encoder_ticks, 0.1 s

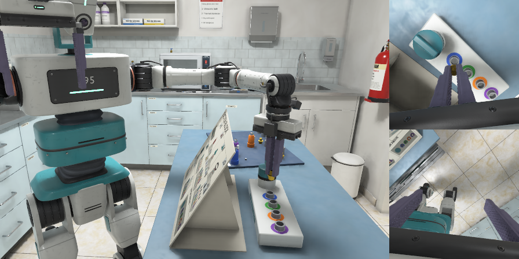R joints 125 34 -77 99 -53 115 -103, 345 -140 405, 0 0 -100, 0 -100 0, 128. L joints 91 52 -89 70 -90 92 -63, 548 395 127, 0 0 -100, 99 14 0, 11. Torso joints 395. Base. Camera 1002 -264 495, -75 59 -30, 62 79 1
3466,2431,1177,3170,1442,3356,875,128,3087,2636,1033,2848,1025,3096,1326,11,395,0,0,2048

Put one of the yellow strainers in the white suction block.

3466,2431,1177,3170,1442,3356,875,128,3062,2638,1029,2851,1019,3067,1327,0,395,0,0,2048
